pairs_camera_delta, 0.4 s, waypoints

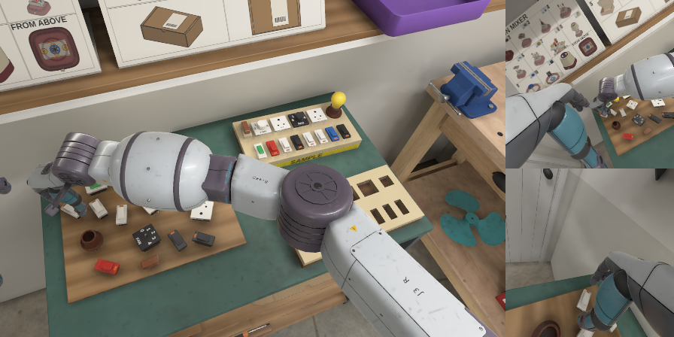R -457 86 846, -7 58 81, -92 -36 18, 43, tips 22 15 153, 22 101 155, 8 54 93. L -352 82 467, -5 57 82, 35 78 -52, 119, tips 22 14 152, 30 -130 154, 6 -130 154. Base. Camera 862, 5 -57 -82

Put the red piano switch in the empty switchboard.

R: position x=+104 y=+108 z=-57 rotation rx=-11.5 ry=-9.0 rz=-6.1 grip=+1 thumb thumb_x=+0 thumb_y=+0 thumb_z=+0 index index_x=+0 index_y=+0 index_z=+0 middle middle_x=+0 middle_y=+0 middle_z=+0 | L: position x=+1 y=+0 z=+0 rotation rx=+0.0 ry=-0.1 rz=+0.0 | base forward=+0 left=+0 turn_left=+0.0
